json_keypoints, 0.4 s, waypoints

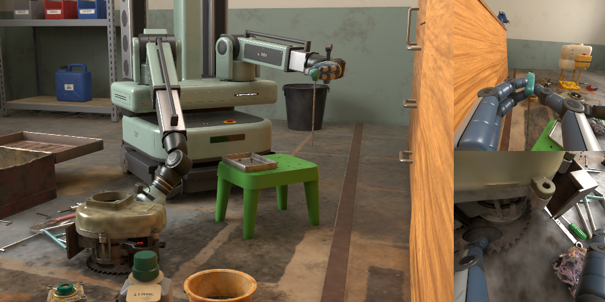R 557 -461 34, 4 -67 -74, -91 -33 25, 126, tips 0 -77 143, 12 100 131, -12 99 132. L 658 103 469, 64 -77 0, -77 -64 0, 5, tips 0 13 145, 12 -10 145, -12 -8 146. Camera 1989 -898 585, -87 45 -21, 46 89 0
{"right": {"points": [552.3, -380.6, 123.0, 623.7, -436.9, 15.9, 490.3, -484.6, 51.7], "thumb": [0.0, -77.3, 143.2], "index": [11.5, 100.1, 131.4], "middle": [-11.5, 99.4, 132.0]}, "left": {"points": [581.2, 195.2, 468.2, 648.8, 95.3, 468.5, 667.9, 111.3, 468.5], "thumb": [0.0, 12.9, 144.7], "index": [11.5, -10.1, 145.2], "middle": [-11.5, -8.1, 145.6]}}

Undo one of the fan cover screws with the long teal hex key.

{"right": {"points": [557.6, -340.5, 120.2, 625.1, -389.7, 7.2, 496.6, -445.3, 49.2], "thumb": [0.0, -94.0, 132.9], "index": [11.5, 101.9, 129.8], "middle": [-11.5, 103.6, 127.9]}, "left": {"points": [581.4, 195.0, 468.1, 651.0, 96.7, 468.3, 666.3, 109.6, 468.3], "thumb": [0.0, -4.1, 136.9], "index": [11.5, 6.4, 136.6], "middle": [-11.5, 6.7, 137.7]}}
